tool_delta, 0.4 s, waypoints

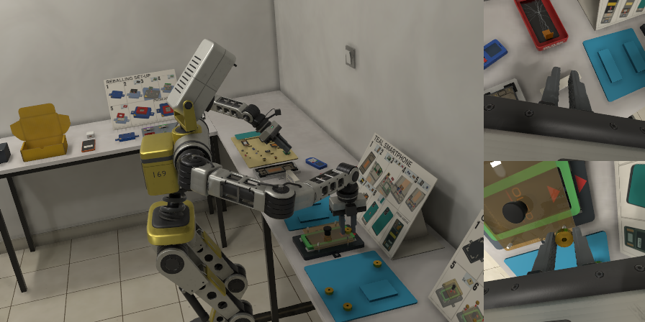R 256 979 1499, 0 100 0, 99 0 14, 25. L 100 887 2001, 66 70 -27, -38 0 -93, 14. Base. Camera 1835, -4 42 91, 99 10 0

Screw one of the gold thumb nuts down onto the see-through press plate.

R501499504499501500494 L500500500 B500500500
